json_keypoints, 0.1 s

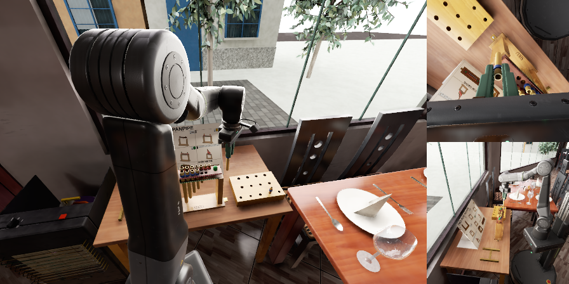R 317 -363 340, 0 -1 -100, -49 87 0, 12. Base. Camera -94 -46 766, 70 -41 -59, -51 -86 0
{"arm": {"points": [317.0, -362.3, 460.3, 324.7, -376.6, 340.4, 309.1, -349.2, 340.2]}, "base": [0.0, 0.0, 0.000]}

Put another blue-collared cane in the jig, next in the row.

{"arm": {"points": [336.8, -322.7, 485.6, 343.6, -334.6, 365.6, 330.0, -310.7, 365.6]}, "base": [0.0, -0.1, 0.000]}
